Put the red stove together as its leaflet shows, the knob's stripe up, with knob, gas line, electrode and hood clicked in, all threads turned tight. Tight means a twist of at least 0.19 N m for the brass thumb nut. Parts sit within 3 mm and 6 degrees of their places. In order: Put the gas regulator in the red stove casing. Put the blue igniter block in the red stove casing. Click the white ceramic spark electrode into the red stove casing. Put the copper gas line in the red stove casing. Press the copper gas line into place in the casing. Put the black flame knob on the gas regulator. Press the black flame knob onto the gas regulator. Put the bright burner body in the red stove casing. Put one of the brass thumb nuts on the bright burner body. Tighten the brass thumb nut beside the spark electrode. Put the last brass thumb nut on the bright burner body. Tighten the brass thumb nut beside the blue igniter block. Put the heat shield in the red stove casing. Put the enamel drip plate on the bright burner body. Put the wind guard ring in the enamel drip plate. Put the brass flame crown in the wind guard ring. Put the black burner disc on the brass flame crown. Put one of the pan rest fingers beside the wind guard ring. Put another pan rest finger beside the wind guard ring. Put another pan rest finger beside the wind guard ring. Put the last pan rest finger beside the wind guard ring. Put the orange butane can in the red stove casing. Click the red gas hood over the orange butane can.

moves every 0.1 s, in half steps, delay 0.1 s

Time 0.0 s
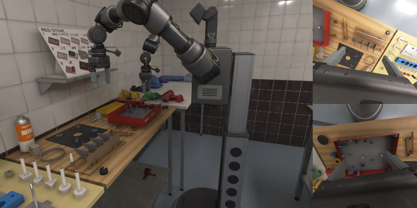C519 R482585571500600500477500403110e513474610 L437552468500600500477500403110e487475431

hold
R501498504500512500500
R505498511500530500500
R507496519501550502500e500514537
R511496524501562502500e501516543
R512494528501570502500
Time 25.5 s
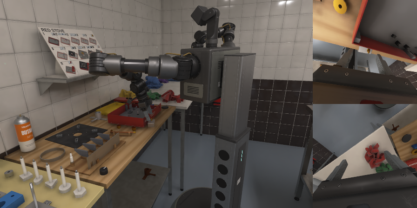C519 R576570660492598516431506427110e640488659 L487619537528595514514481597068e433530482

hold
hold
L504518505500498500500
L507536511500496500500
L509546512500496500500
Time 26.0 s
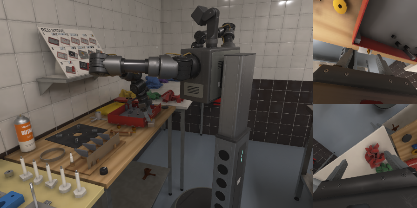C519 R576570660492598516431506427110e640488659 L487621537528595515513481597068e433533483

L507542511
L506536507
L505528505
L502516501
hold
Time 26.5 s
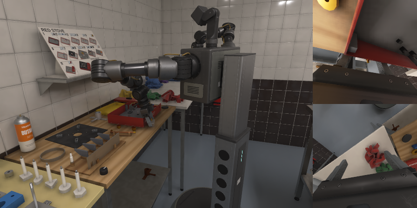C519 R576570660492598516431506427110e640488659 L489630540528595515512481597068e433539487

hold
hold
L500500500500500500460
L500500500500500500460
L500500500500500500460
L499500498500500500460
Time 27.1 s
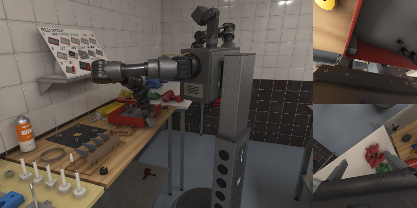C519 R576570660492598516431506427110e640488659 L489630540528595515512481597050e433540487

L499500498500500500490
L500500500500500500490
L501488498498500499490
Re498500501 L502466491498504499500e499468498
L503446474496514493500e503454481
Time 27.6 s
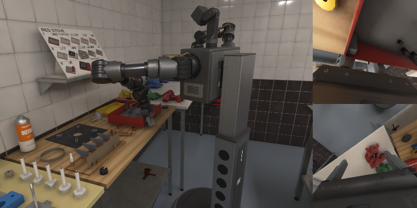C519 R576570660492598516431506427110e640488659 L489629539528595514512482598048e433537487

L505436449490528486500e502448462
L499436426489542484500e506452447
L486440417492554488500e508454444
L472456420498560494500e509462450
L461476432503560503500
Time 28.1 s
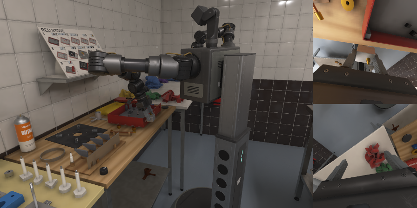C519 R576570660492598516431506427110e640488659 L488614524538592499540485590048e434526475

L458498443506554509500
L460512451509548510500
L467524461506536509500
L476534471504524507500
L488532485502514506500
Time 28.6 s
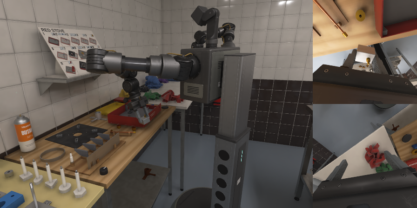C519 R576570660492598516431506427110e640488659 L479616512530595490573484566048e435527468

L496518493
L500504500
hold
hold
hold
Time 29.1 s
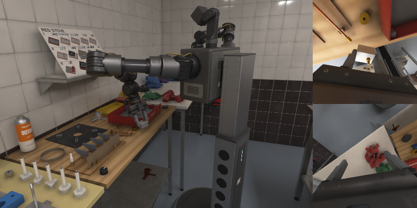C519 R576570660492598516431506427110e640488659 L478619511528595489576485563048e435528468

L500502500501500498500
L499506502
L501508502
L501510502
L500510500
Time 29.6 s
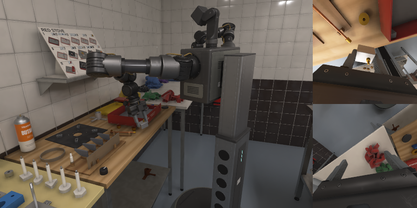C519 R576570660492598516431506427110e640488659 L478621511529595490576484563048e435529468

L500510500
L500510500
L500512500
L500512500
L500510500
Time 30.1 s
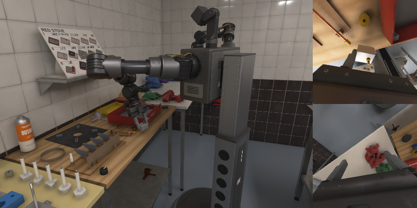C519 R576570660492598516431506427110e640488659 L478624511529595490576484563048e434531469

L500510500
L500510500
L500512500
L500510500
L500510500
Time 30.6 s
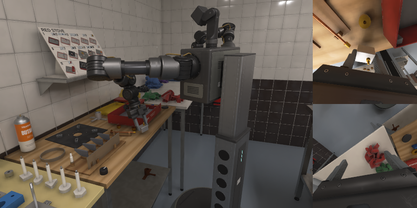C519 R576570660492598516431506427110e640488659 L478627511529595490576484563048e434533469

L500510500
L500512500
L500512500e499504504
L502512499e497502505
L501510498e499502502
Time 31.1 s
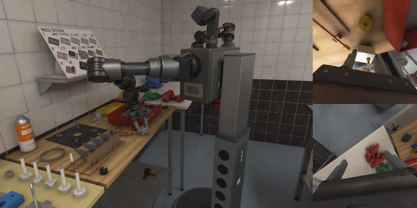C519 R576570660492598516431506427110e640488659 L478630511529595490576484563048e434535470

L500510500
L500498500
hold
hold
L500500500
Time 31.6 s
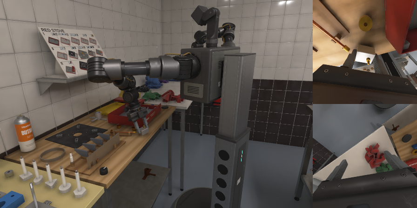C519 R576570660492598516431506427110e640488659 L478630511529595490576484563048e434535470

hold
hold
R500498500500500500460 L500500500500500500512
R500500500500500500460
R500500500500500500460
